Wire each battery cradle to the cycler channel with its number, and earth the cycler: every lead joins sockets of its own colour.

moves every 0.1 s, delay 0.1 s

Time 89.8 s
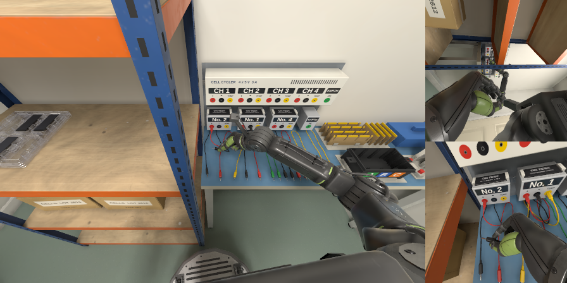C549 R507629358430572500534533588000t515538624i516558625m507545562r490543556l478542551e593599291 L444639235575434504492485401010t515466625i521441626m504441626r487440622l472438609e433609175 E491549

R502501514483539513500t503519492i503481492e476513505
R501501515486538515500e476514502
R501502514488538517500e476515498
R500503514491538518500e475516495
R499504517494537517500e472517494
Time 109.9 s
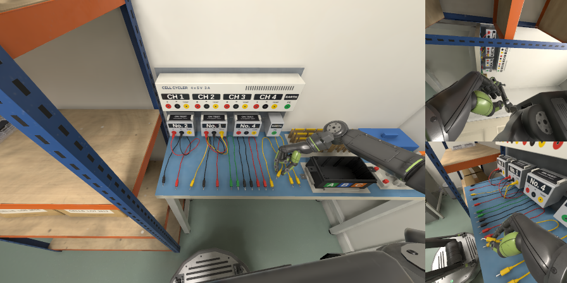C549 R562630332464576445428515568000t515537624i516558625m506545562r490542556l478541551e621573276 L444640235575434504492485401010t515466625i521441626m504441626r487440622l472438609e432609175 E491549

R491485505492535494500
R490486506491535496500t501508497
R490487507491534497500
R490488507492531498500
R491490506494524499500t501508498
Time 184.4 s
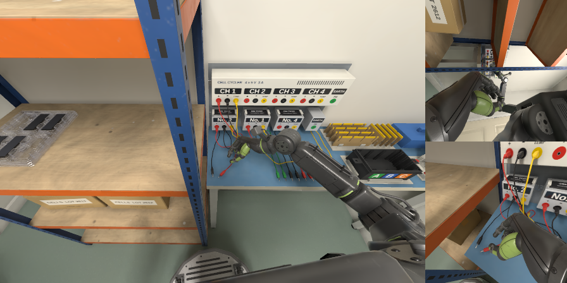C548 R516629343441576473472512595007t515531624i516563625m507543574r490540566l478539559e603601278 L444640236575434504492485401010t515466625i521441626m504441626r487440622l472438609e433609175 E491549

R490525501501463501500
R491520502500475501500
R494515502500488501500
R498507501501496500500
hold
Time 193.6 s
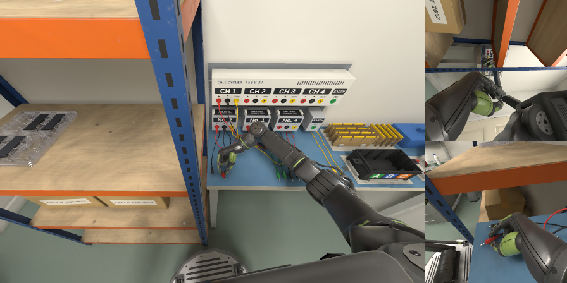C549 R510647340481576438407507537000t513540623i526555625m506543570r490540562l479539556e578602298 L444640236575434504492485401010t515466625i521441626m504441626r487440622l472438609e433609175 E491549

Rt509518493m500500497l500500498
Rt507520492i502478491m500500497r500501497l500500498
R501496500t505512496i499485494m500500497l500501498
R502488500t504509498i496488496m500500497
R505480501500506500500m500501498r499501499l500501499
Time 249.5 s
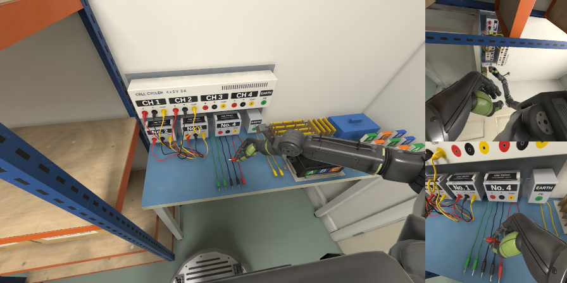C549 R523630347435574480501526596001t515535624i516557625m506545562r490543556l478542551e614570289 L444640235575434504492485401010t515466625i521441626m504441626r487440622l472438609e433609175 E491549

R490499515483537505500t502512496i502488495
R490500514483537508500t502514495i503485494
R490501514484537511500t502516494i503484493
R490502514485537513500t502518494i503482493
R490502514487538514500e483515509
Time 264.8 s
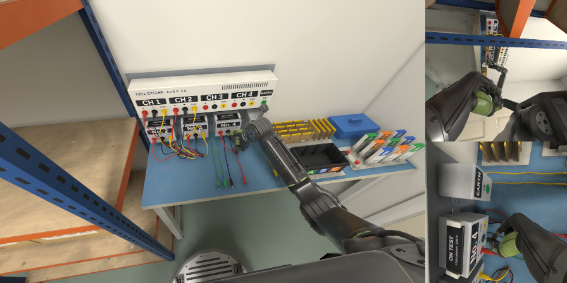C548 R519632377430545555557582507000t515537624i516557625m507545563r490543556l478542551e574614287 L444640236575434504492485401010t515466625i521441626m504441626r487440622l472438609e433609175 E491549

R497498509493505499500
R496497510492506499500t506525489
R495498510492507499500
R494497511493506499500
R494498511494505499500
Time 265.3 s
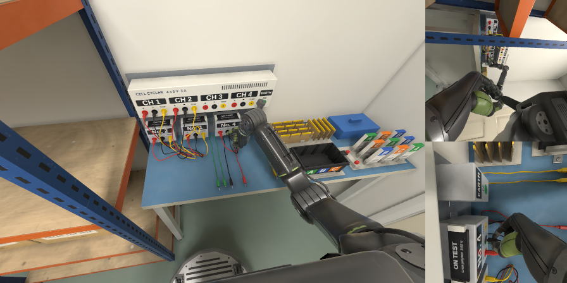C548 R518632380435553555558581491000t512538623i516557625m507545563r490543556l478542551e568611293 L444640236575434504492485401010t515466625i521441626m504441626r487440622l472438609e433609175 E491549

R495498511496503500500
R497497510t508523490
R498497509
R499496509
R498496509
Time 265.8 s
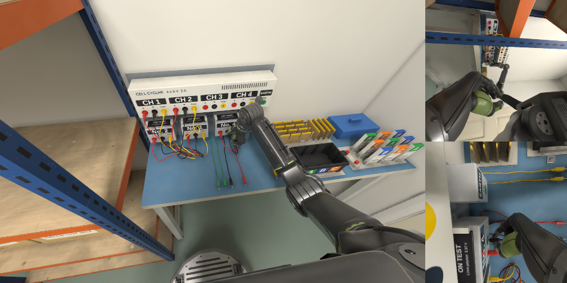C548 R518631381438558553559579483000t507541622i516558625m507545563r490543556l478542551e565609297 L444640236575434504492485401010t515466625i521441626m504441626r487440622l472438609e433609176 E491549

R496497508
R494498507
R493498507
hold
R494498507
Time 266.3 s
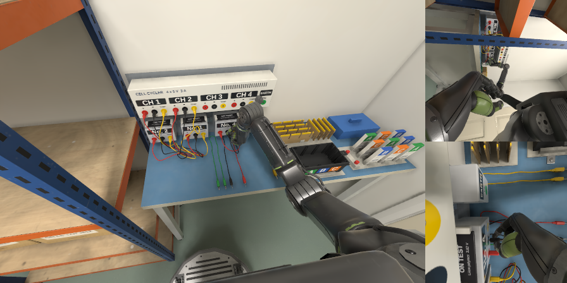C548 R518631382438558554559579482000t506541621i516558625m507545563r490543556l478542551e564609298 L444640236575434504492485401010t515466625i521441626m504441626r487440622l472438609e433609176 E491549

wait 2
R497498503t506511497i502485495
R499498500t500499500i500499500
R499499500t500498500i500502500
R499499499
R500499498
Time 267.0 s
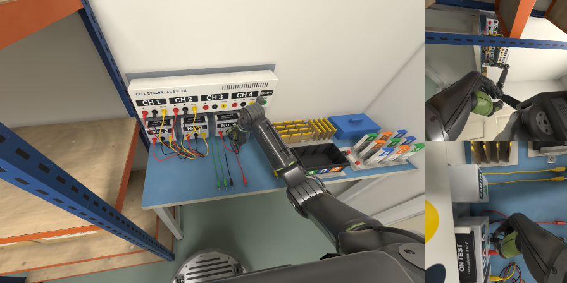C549 R518631380438557554558579483000t506539621i516561626m507545563r490543556l478542551e565609296 L444640235575434504492485401010t515466625i521441626m504441626r487440622l472438609e433609175 E491549

R502498496
R507494491
R511489487500498499500i500498500
R512488484499487493500i500498499
R510490483498475486500t504497502m500499505r500498504l501498502e521487506
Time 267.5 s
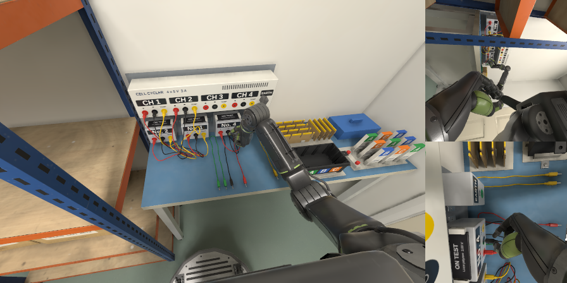C549 R521628377438557554559579484000t506539621i516561626m507545563r490543556l478542551e568610294 L444640235575434504492485401010t515466625i521441626m504441626r487440622l472438609e433609175 E491549

R506493486499467481500t506496502i499500500m500499504r500499503l501497503e521482512
R501496488500463478500t506496502m500499508r500498507l500499504e516481514
R497500489502462475500t504497501m500500505r500500504l500499503
R494500489504462474500t503498501r500499503
R492502489507463473500m500500502r500500502l500500502
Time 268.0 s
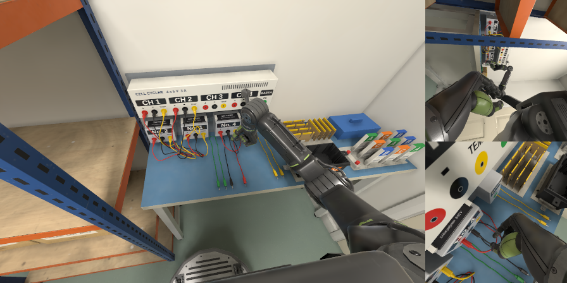C549 R523626368442579517580553527002t513535624i516560626m507543570r490541562l478540555e577602299 L444640235575434504492485401010t515466625i521441626m504441626r487440622l472438609e433609175 E491549

R491504488510465472500m500500502r500500502l500500502
R490506488514467472500r500500502
R488507490516467474500m499500502r500500502l501500502e508493501
R488511492513465477500e511492500
R488513495509463481500l501500502e513491500
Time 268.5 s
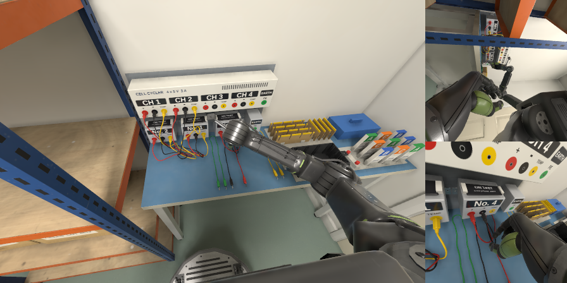C549 R519630362482598511560502580004t514533624i515560626m506544573r490541565l478539558e580598301 L444640235575434504492485401010t515466625i521441626m504441626r487440622l472438609e433609175 E491549

R490514501504466484500m500500501r500499501l500500501e512491501
R492514506502472488500t500504500i500496500
R495516510501483493500t501505499i501494499m501500500r500500499
R498519511t500503500i500497500r500500499
R499516511t501506499i501493498m500500499
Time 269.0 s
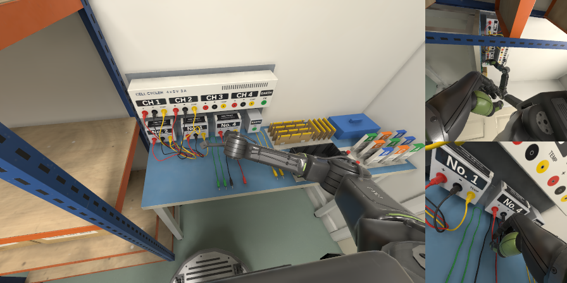C549 R515638363502599516508484598000t515536624i516557626m506543574r490540566l479539559e584594302 L444640235575434504492485401010t515466625i521441626m504441626r487440622l472438609e433609175 E491549

R499510511t500498500i500501500m499500500r500500501
R499505512t501504499i501495499r500500499
R500503513t501508497i502491497m500501498r500500497l501500497
R500501514m500500497
R500501515t500507498i501494498m500501498r500500497
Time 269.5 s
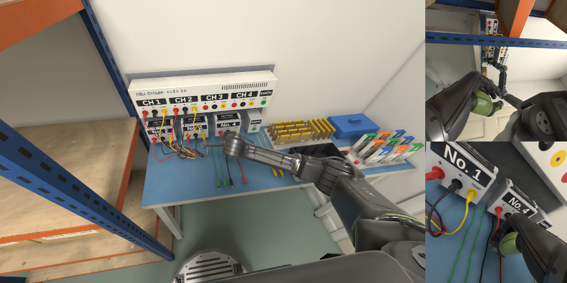C548 R514643369501599517507483598000t516538624i517552625m507541569r490540564l479539558e582596303 L444640236575434504492485401010t515466625i521441626m504441626r487440622l472438609e433609176 E491549

R501502515t500504499i500497499m500502500r500500497l501500498
R501503515t500503499i500498499l500500498
R503501514t500502500i500499500m499505505r500501498l500501498
R505499514t500501500
R504497513t499499500i499501500m499505509r500501501l500500501
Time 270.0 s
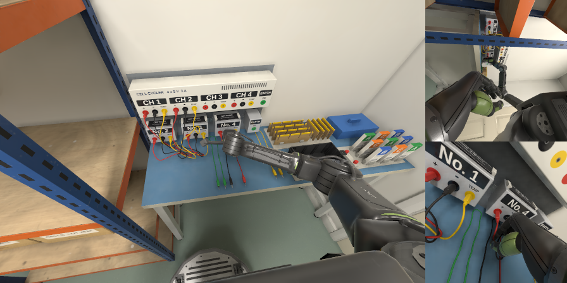C548 R515643373501598518507482598000t515538624i517553625m507539560r490540560l479540555e581596305 L444640237575434504492485401010t515466625i521441626m504441626r487440622l472438609e433609177 E491549

R502494513t499500500m499505511r500500503l500500502
R499494513t500501500i500499500m499505512l500499503
R496495512i500499500r500500503
R495500510m499505511e495494507
R495502511
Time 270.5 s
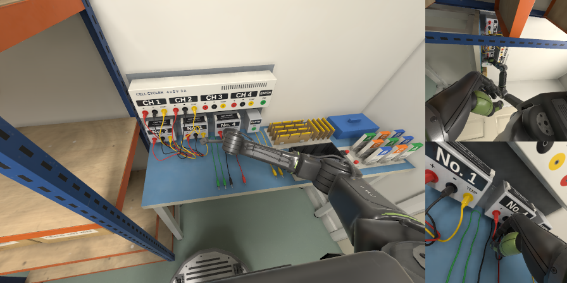C548 R514642373501598518508482598000t515537624i516554626m507538562r490541564l479539557e580595305 L444640237575434504492485401010t515466625i521441626m504441626r487440622l472438609e432609177 E491549

R497503512l500500501
R499504511
R501503503
R502501493
R505496486
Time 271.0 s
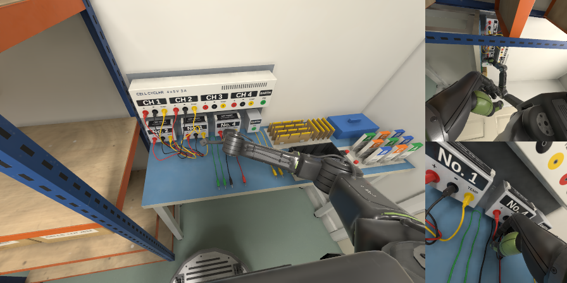C548 R514642373501598519508481598000t515537624i516554626m507538565r490541564l478539558e581595306 L444640237575434504492485401010t515466625i521441626m504441626r487440622l472438609e433609177 E491549

R510490481
R517484480
R521481481
R521484487
R517489493
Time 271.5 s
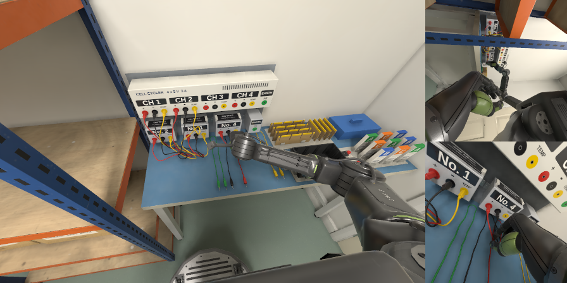C549 R522635361501599517507483598000t515538624i516555626m506543572r490541564l478539558e590593300 L444640235575434504492485401010t515466625i521441626m504441626r487440622l472438609e433609175 E491549

R509494497
Rt500499500i500503500m500500502r500500502l501500501
hold
Rr500499501
hold
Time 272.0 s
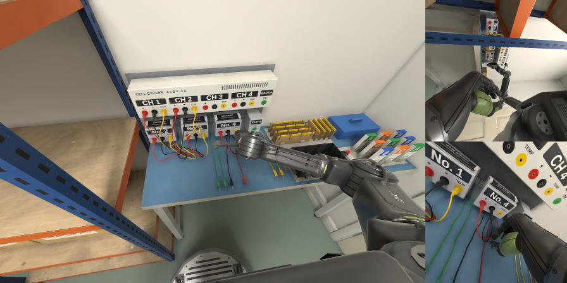C549 R525633360501599516507484598000t515538624i516556625m506543574r491541566l479539559e594591298 L444640235575434504492485401010t515466625i521441626m504441626r487440622l472438609e433609175 E491549

hold
B500496500
B500485499
B500471498
B499458497
R507501501 B499450497
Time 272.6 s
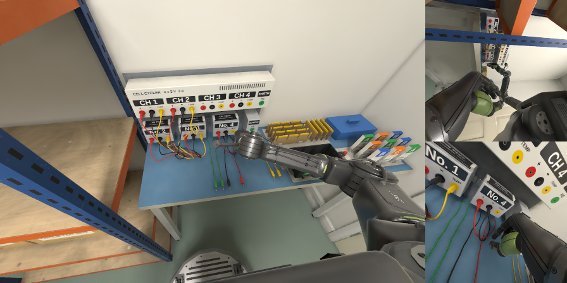C548 R526633360502599516507484598000t515537624i516556625m506543574r491540566l479539559e599591298 L445640236575434504492485401010t515466625i521441626m504441626r487440622l472438609e437609176 E491549

B499449497
B500455497
B500466498
B500481499
hold
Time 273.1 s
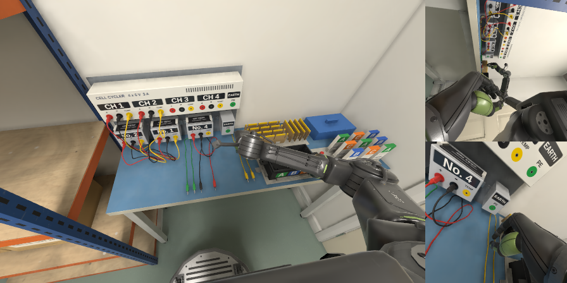C549 R524634360501599516507484598000t515537624i516557625m506543574r491540566l479539559e592591298 L443639235576435504493485401010t515466625i521441626m504441626r487440622l472438609e431609175 E491549

hold
hold
hold
hold
hold
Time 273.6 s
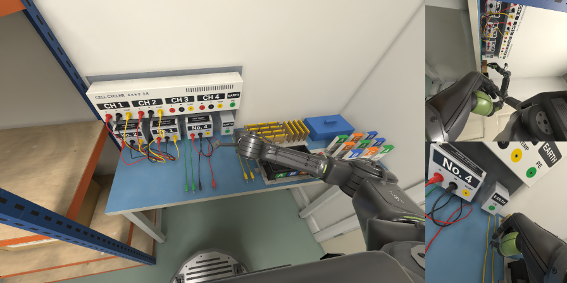C549 R525633360502599516507484598000t515537624i516557625m506543574r491540566l479539559e595591298 L444640236575434504492485401010t515466625i521441626m504441626r487440622l472438609e434609175 E491549

hold
hold
hold
R501498496500495502500t500496500i499504500
R503498493498489504500
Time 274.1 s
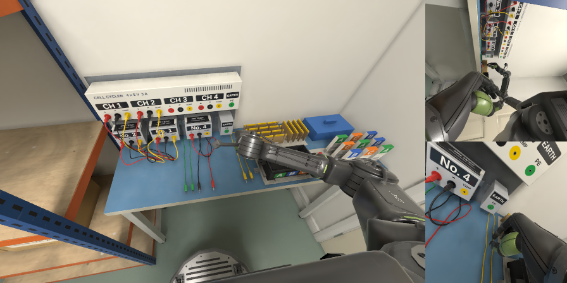C549 R525633360501599516507484598000t515537624i516557625m506543574r491540566l479539559e594591298 L444640235575434504492485401010t515466625i521441626m504441626r487440622l472438609e433609175 E491549

R506498489493479507500
R508497487488470509500
R509495487484468509500
R509495490481471507500e515477497
R509497491479470504500e502488505
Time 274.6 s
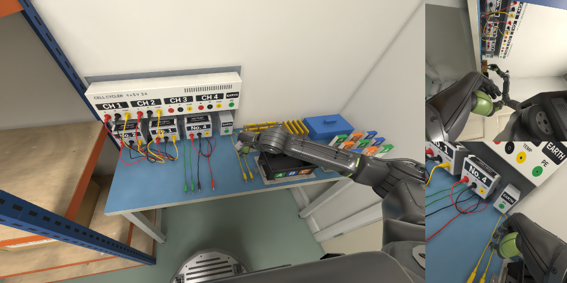C549 R527632354486599498469498595003t515534624i516560625m506543575r491540566l479539559e608581292 L444640236575434504492485401010t515466625i521441626m504441626r487440622l472438609e433609175 E491549

R509498491478468502500e492495512
R509499489480465504500
R509501488483462508500
R510505488487460512500
R510507489489461516500
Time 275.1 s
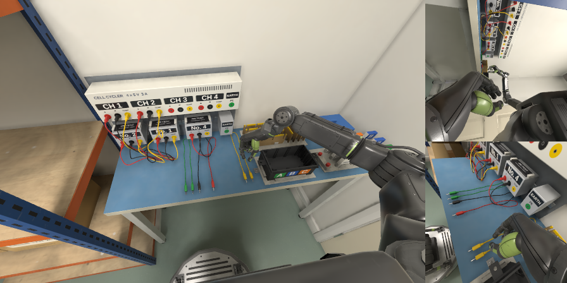C549 R533632346494590457420522556003t515534624i516560625m506543575r491540566l479539559e604579297 L444640235575434504492485401010t515466625i521441626m504441626r487440622l472438609e433609175 E491549

R508511491488463515500
R505516494486464510500e448507531
R503517497488470505500
R502516499494482501500
R503514498498492499500
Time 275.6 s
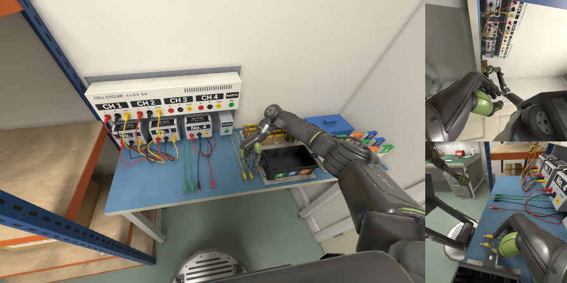C549 R537638342510578438400506492001t517536624i516560625m506543575r491540566l479539559e583584309 L444640235575434504492485401010t515466625i521441626m504441626r487440622l472438609e433609175 E491549

R505508498t498495501
R504503499500500499500t498495501
Rt499494501
Rt499493501
R505504497
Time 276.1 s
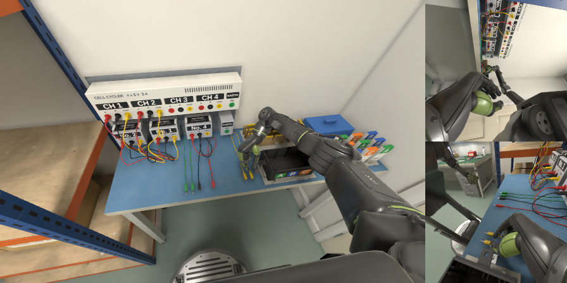C549 R537641341515576437401506485000t514537624i516560625m506543575r491540566l479539559e577585311 L444640235575434504492485401010t515466625i521441626m504441626r487440622l472438609e433609175 E491549

R508507492500501499500t500492501
R510511490t501493502
R507513493
R502512497t502498501
R500511499501501499500t503500500
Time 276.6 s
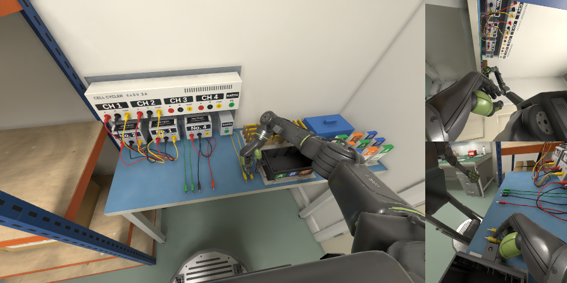C549 R539645338515576437401507485008t513529625i516560625m506543575r491540566l479539559e579586309 L444640235575434504492485401010t515466625i521441626m504441626r487440622l472438609e433609175 E491549

R502511499t503502500
R503511499t503503500i498504502
R504510499t503504499i498506502
Rt502504499i497508502
Rt502504499i497509502
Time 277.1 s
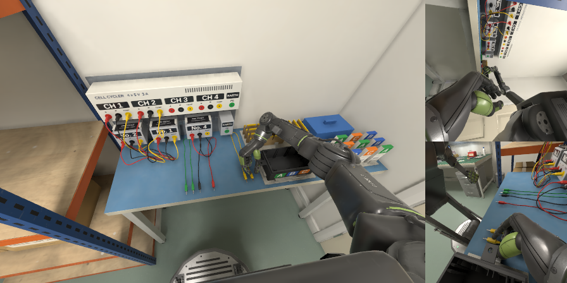C548 R539646339514576437401506485005t515529625i517555624m506543574r491540566l479539559e578587310 L444640236575434504492485401010t515466625i521441626m504441626r487440622l472438609e433609176 E491549

R504508499t501503500i496510503
R504504499t501503500i496510503
R503503499t501500500i496514503
R501504499i496514502
R499504498t501495500i496515501
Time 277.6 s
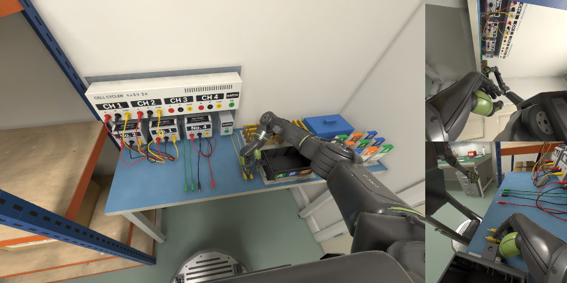C549 R539646339514576437401506485005t515533624i515563626m506543575r491540566l479539559e579587310 L444640235575434504492485401010t515466625i521441626m504441626r487440622l472438609e433609175 E491549

R499503498i497507499
R499501498t501496500i498503499
Rt501497500i498500499
Ri499496499
Ri501493499
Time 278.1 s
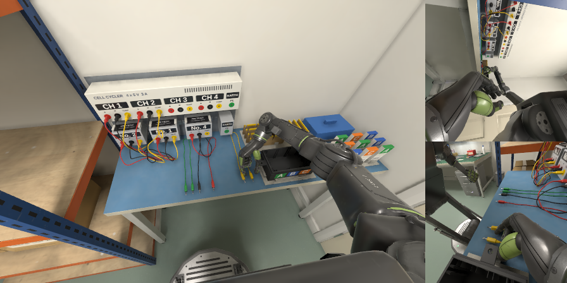C549 R538646338515576437401507485016t515527624i514573626m506543575r491540566l479539559e578587309 L444640235575434504492485401010t515466625i521441626m504441626r487440622l472438609e433609174 E491549

Rt501500500i501493499
hold
Rt501501500
R501497499
R501492499t502502500i500499500
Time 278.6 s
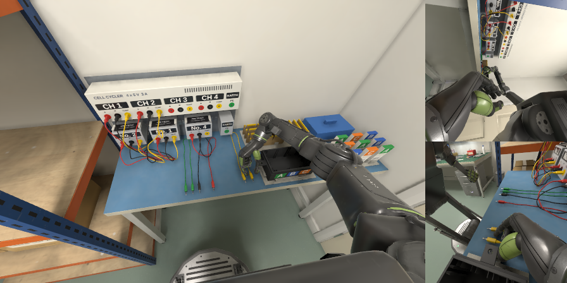C549 R538646338515576437401507485012t515527624i515566625m506543574r491540566l479539559e578587309 L444640235575434504492485401010t515466625i521441626m504441626r487440622l472438609e433609175 E491549

R502487501
R502483506t501501500
R502489508t500504500i500496500
R502500506
R501505502t500504500i501496500
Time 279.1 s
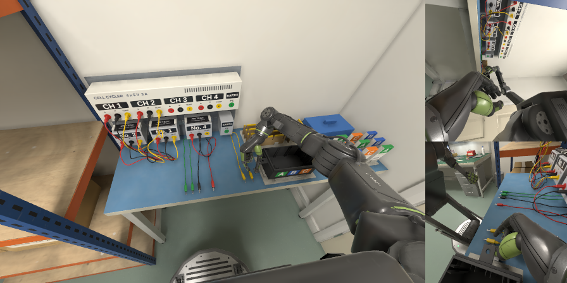C549 R539641340515576437401507486010t515529624i515565625m506543574r491540566l479539559e579585310 L444640235575434504492485401010t515466625i521441626m504441626r487440622l472438609e433609175 E491549

R500503500t501504499i501495499m500501499
Rt501511497i502488497m500500497r500501498l500500498
Rt502517494i503483493m500500497r500500497l500500497
Rt502516494i502485494m500500497
Rt500492503i498508503m500500502r499500502l500500502
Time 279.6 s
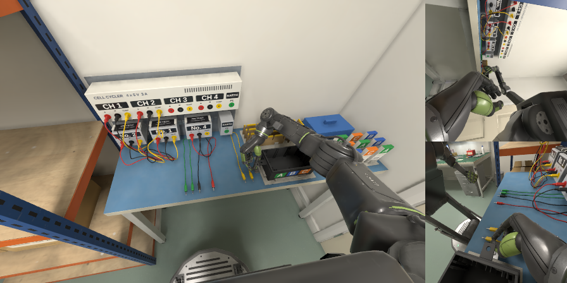C549 R539643341515576437401508486000t515540622i517552623m506543572r491540564l479539558e578585310 L444640235575434504492485401010t515466625i521441626m504441626r487440622l472438609e433609175 E491549

R499499498500499500500t500490503i498509503r499500502l500500502
R496499493500497500500t501489504r500500502
R494501490500496501500t501492502m500500501r500500501l500500501
R496506493t503496501
R499510496
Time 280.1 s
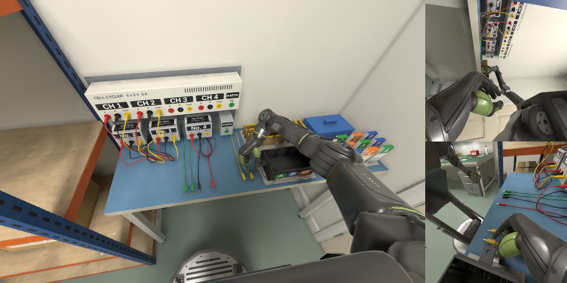C549 R538643339517576437402507482007t513530625i516559625m506543574r490540566l479539559e578586310 L444640235575434504492485401010t515466625i521441626m504441626r487440622l472438609e433609174 E491549

R500510498t503501500
R500507499t502502500
R500504499t502503499
Rt501503499
Rt500503499
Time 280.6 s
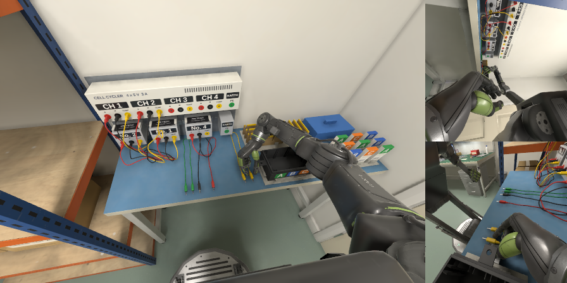C549 R538647338517576437402507482007t516530625i516560625m506543574r490540566l479539560e576588310 L444640235575434504492485401010t515466625i521441626m504441626r487440622l472438609e433609175 E491549

hold
Rt500502500
R500501500
R500502500
R500502499t500501500
hold
Rt499501500i499502501
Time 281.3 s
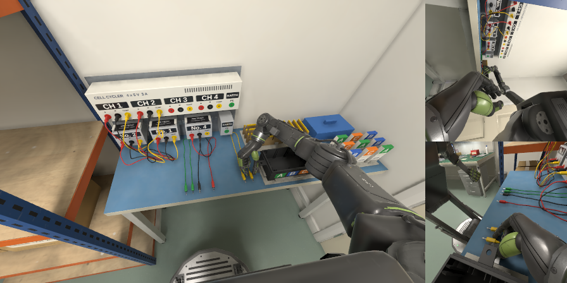C549 R538647339516576438402506482002t515534625i516558625m506543574r490540566l479539560e576588310 L444640235575434504492485401010t515466625i521441626m504441626r487440622l472438609e433609175 E491549

hold
Ri499503501
R501501500
R501500500i500497501
hold
Rt500502500i500499500
R501501499t501511497i501493497m500500499r500500499l500500499
Rt502518494i503486494m500500497r500500497l501500497
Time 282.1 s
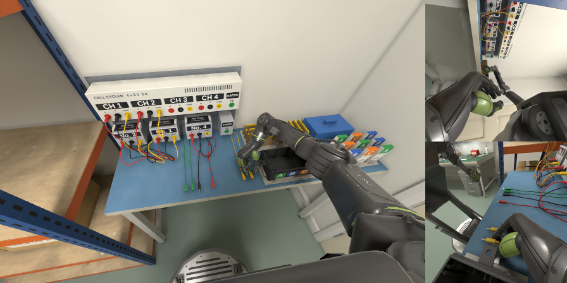C549 R538647339516576438402506482002t515534625i516557626m506543574r490540566l479539560e576588310 L444640235575434504492485401010t515466625i521441626m504441626r487440622l472438609e433609175 E491549

Rt502521492i503482492
Rt502519493m500500497r500500497l501501497
Rt501515495i502486495m500500497r500500497l501501497
Rt502517494i503484494m500500497
Rt502519493i503482493m500500497r500500497l500500498
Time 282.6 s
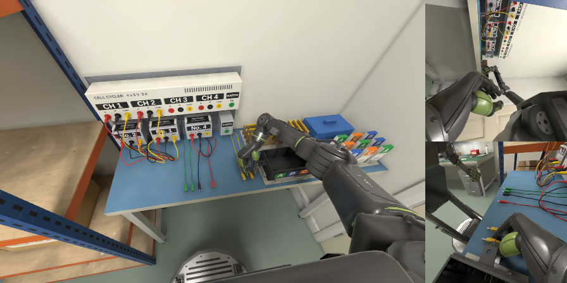C549 R538647338517576438402506482000t515536624i516557625m506544570r490540561l479540555e576588310 L444640235575434504492485401010t515466625i521441626m504441626r487440622l472438609e433609175 E491549

Rt503520493i504481492m500500497r500501497l500500498
R500498500m500500497l500500498
R499490500501501500500t503519493i502482492m500500497r500501498l500501498e509494500
R497482501501507500500t503511496i494487494m500500497r500501498e519492497
R495480502500521501500t508506498i493491496l500501499
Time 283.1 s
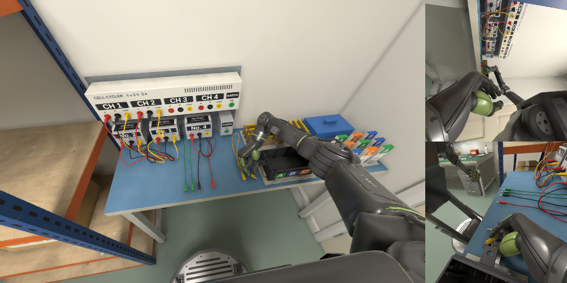C549 R537645338516577438402507483000t510539623i522556625m506544565r490541558l479540552e577587310 L444640235575434504492485401010t515466625i521441626m504441626r487440622l472438609e433609175 E491549

R495482502500534502500t511508498m500501498r500501499l500501499
R494484502501541504500t508513496i501488496r499501499
R491485503502543506500t503516495i502487495
R488487504503543506500t501518494i503485494r499501499e548495458
R486488504503542505500t500519493i503482493
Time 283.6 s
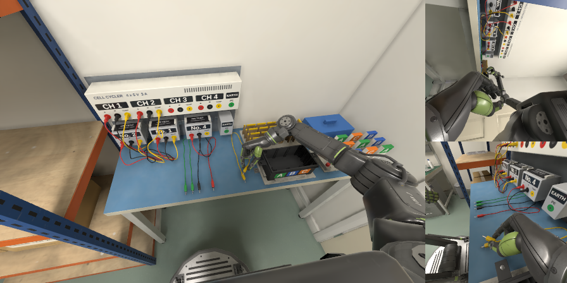C549 R532637341471577443411501546000t518537624i516557625m506545563r490542556l478542551e599587296 L444640235575434504492485401010t515466625i521441626m504441626r487440622l472438609e432609175 E491549

R486490504500538501500t501519493i504481492
R486492505497533498500e519482487
R486493505495530497500t501519492i503480491e511480498
R486494505493527497500t502517494i498481492
R487495505492524497500t505514495i495483493
